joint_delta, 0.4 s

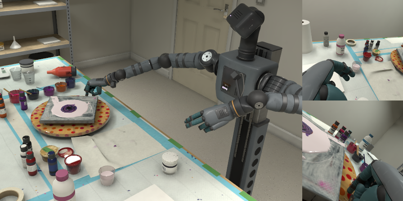R joints 41 72 -56 49 44 -13 50, 490 -661 49, 34 -26 -91, 71 -56 42, 0, tips 21 44 80, 16 56 127, 6 43 74, -10 40 66, -22 39 60. L joints 127 72 -116 113 115 -39 45, 449 132 282, -6 -71 -71, -100 9 0, 76, tips 15 -1 125, 23 -92 126, 6 -92 126, -10 -40 66, -22 -39 60. Torso joints 692. Camera 1197 814 873, -54 -70 -46, -80 60 4

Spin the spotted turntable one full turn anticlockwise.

R615445385355881535120500t500500500i501491498m500500500r500500500l500500501 L501500500501500499501501t500500500i500500500m500500500r500500500l500500500
